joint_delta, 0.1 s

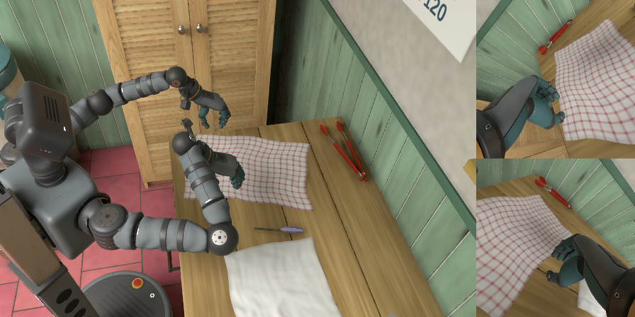R joints 89 64 -62 128 67 -117 89, 398 -271 951, 0 0 -100, 77 -64 0, 32, tips 15 23 124, 21 70 125, 4 71 125, -12 72 122, -28 74 109. L joints 94 0 -69 53 77 -72 7, 561 -97 952, -1 0 -100, -71 70 0, 31, tips 15 -24 124, 21 -69 125, 4 -70 125, -12 -72 122, -27 -74 109. Torso joints 601. Camera -163 -738 1879, 53 39 -75, 60 -80 0

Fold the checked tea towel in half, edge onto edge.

R574454370453494521581499t500499500i500501500m500501500r500500500l500500500 L516454458381587541369499t500501500i500498500m500499500r500500500l500500500 T496
